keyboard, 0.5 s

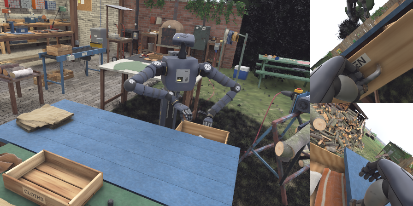R 301 733 1521, 30 90 -30, 66 -43 -62, 56, tips 15 11 125, 21 82 126, 4 83 125, -12 83 122, -27 85 109. L 495 918 1707, -23 81 -54, 33 58 74, 0, tips 16 -38 123, 21 -48 123, 5 -46 123, -12 -50 120, -28 -53 110. Base. Camera 1621, 3 38 93, 100 -9 0

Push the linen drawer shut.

R> x1 L> a17 s41
